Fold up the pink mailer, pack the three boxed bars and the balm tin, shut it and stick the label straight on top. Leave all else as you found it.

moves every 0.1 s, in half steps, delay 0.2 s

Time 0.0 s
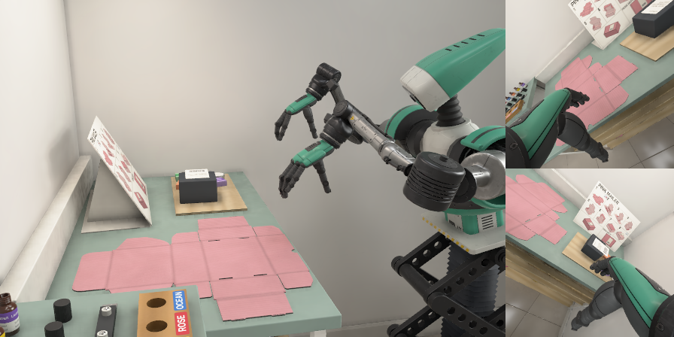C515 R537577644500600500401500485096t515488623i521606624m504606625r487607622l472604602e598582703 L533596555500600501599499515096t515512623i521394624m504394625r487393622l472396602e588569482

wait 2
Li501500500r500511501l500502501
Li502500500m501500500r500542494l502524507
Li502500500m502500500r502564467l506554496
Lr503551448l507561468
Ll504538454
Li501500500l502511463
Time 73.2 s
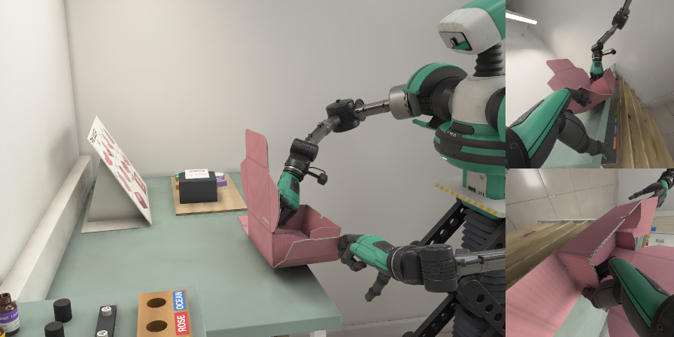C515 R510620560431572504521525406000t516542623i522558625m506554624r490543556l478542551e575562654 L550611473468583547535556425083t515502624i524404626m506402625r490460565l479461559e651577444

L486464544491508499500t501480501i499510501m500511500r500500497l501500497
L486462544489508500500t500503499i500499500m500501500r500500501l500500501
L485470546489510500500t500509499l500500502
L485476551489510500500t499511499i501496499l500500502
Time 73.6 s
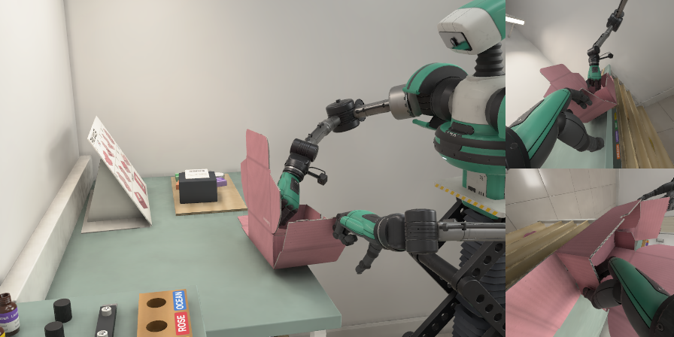C515 R510620560431572504521525406000t517543623i523558625m506554624r490543556l478542551e575562654 L548604480471585543532551420064t515490625i523411626m506410625r490459564l479461558e648575443

L485480551489508500500
L485480551491508499500t500499500i500501500m501500500
L483486551495506504500t500497500m500502500
L479494553498506507500t500492500i499503500m500505500r500500498l500500498
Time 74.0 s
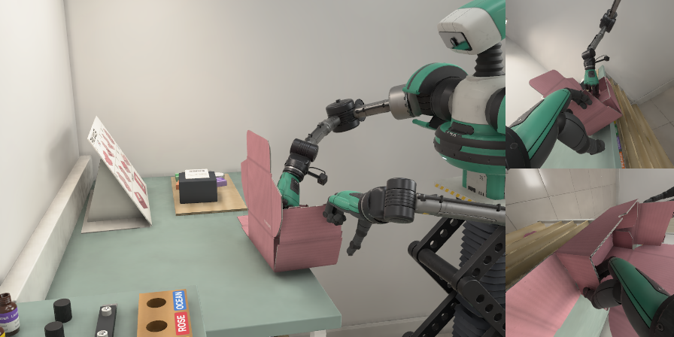C515 R510620560431572504521525406000t516543623i523558625m506554624r490543556l478542551e575562654 L545599490474589538526544414074t515498625i524408625m506409625r490460566l479461560e642575444

L480504548502504506500t501486500i499507500m500507499r500500497l501500497
L479512542t500501500i500501500m500499500r500500501l501500500
L482518539503500501500m500497500r500500502l500500501
L482524539t500506500i501497500m500498501
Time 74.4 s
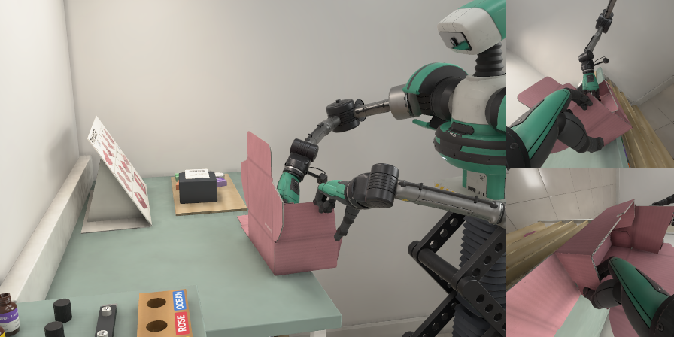C515 R510620560431572504522525406000t516543622i523558625m506555624r490543556l478542551e575562654 L541597502473589538521544413058t515488625i523414625m506415625r490460564l479461558e635578448

L484528538497498499500t500503500i500496500m500500501l500500501
L485530533493498498500t500499500i500499500m500502500e481502511
L485530527491500499500t500495500i500502500m500502500r500500499
L486532520489500498500t501486500i499507500m500506499r500500497l500499498
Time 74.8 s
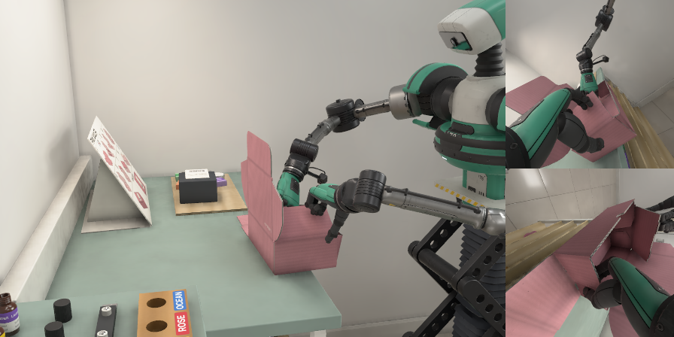C515 R510620560431572504521525406000t516543622i523558625m506554624r490543556l478542551e575562654 L538602508473589538521544413067t515494625i524414626m506412626r490460566l479461559e632580451

Rt500519491 L489532515484500497500t501473497i499514499m500513498l501500497
L493530509480498497500t502470494i498517498m500516497r500500497l501500497
L496526506477498496500t499506500i500502500m500500501r500500502l500500502
L498524505478500493500t499513501r500500502l500500502
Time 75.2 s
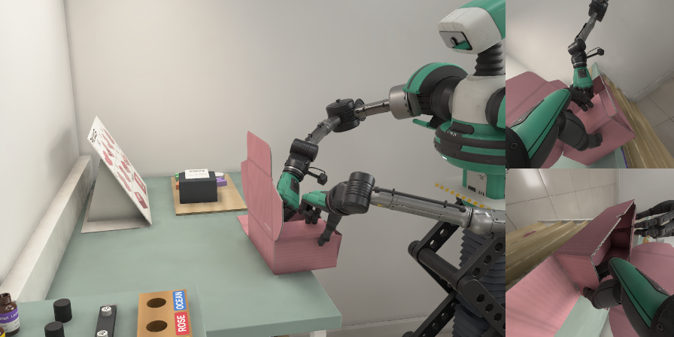C515 R510620560431572504521525406000t516543622i523558625m506555624r490543556l478542551e575562654 L535608513475592531522536409050t516483625i524417626m506418625r490460564l479461558e628580453

L498518505485500495500t499518501i501495500m500492502
L498508501493500498500t500507500r500500501l500500501
Lt500501500m500499500
Lt500498500m500501500
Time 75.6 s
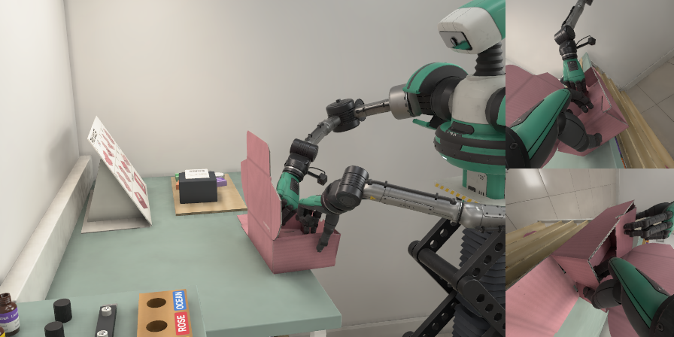C515 R510620561431572504521525406000t516543622i523558626m506554624r490543556l478542551e575562654 L535612513478596518523523406054t515488624i523419625m506419626r490460565l479461559e625578454

Lt500495500m500503500
L502506499493500498500t501491499i500504500m500504499r500500499l500500499
L501510497486500497500r500500498l500500498
L500512496483500496500t500494499i500505500m500504499
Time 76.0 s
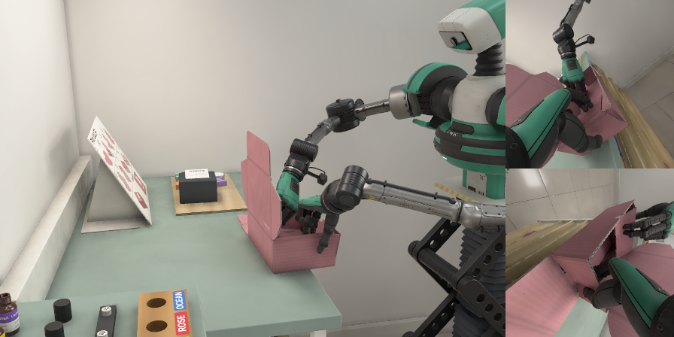C515 R510620561431572504521525406000t516543622i523558626m506554624r490543556l478542551e575562654 L535612513478596517523522405054t515487624i524418625m506418626r490460566l479461560e625578454

L500514496483500496500t500496500i500505500m500504500r500500498l500500498
L500514496482500496500i500504500
L500516494479500495500m500503500
L499516492483500494500
